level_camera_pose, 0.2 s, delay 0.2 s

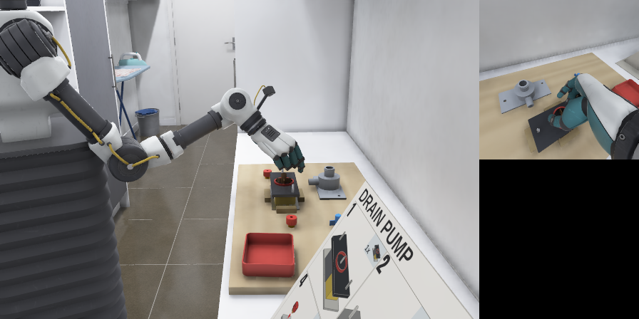R 129 394 1052, 35 89 30, 65 0 -76, 26, tips 15 17 124, 15 73 125, 7 44 74, -10 41 66, -21 39 59. Base. Camera 1390, -1 33 94, 100 3 0
R532598513535589530565500424026t500500500i500500500m500500500r500500500l500500500 B500500500

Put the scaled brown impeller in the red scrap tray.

R526598511532590530568500426016t500509499i500492499r500500499l501500500
